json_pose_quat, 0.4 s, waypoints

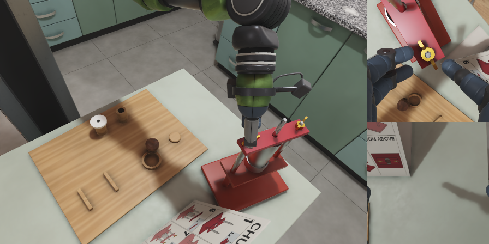R 524 -386 229, 57 -5 -82, -9 -100 1, 126, tips 0 -75 146, 12 74 147, -12 74 147. L 691 170 294, 23 12 -97, 48 -88 1, 31, tips 0 24 146, 12 -24 147, -12 -24 147. Base. Camera 738 -138 677, -34 49 -80, 76 65 8
{"right": {"position": [0.524, -0.386, 0.229], "rotation": [0.016, 0.953, -0.041, 0.300], "gripper": 0.126, "thumb": [0.000, -0.075, 0.146], "index": [0.012, 0.074, 0.147], "middle": [-0.012, 0.074, 0.147]}, "left": {"position": [0.691, 0.170, 0.294], "rotation": [0.029, -0.961, -0.245, -0.128], "gripper": 0.031, "thumb": [0.000, 0.024, 0.146], "index": [0.012, -0.024, 0.147], "middle": [-0.012, -0.024, 0.147]}, "base": [0.000, 0.000, 0.000]}

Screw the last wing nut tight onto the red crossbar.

{"right": {"position": [0.526, -0.386, 0.228]}, "left": {"position": [0.692, 0.171, 0.275], "rotation": [0.035, -0.958, -0.253, -0.128], "gripper": 0.019, "thumb": [0.000, 0.016, 0.144], "index": [0.012, -0.017, 0.146], "middle": [-0.012, -0.017, 0.146]}}
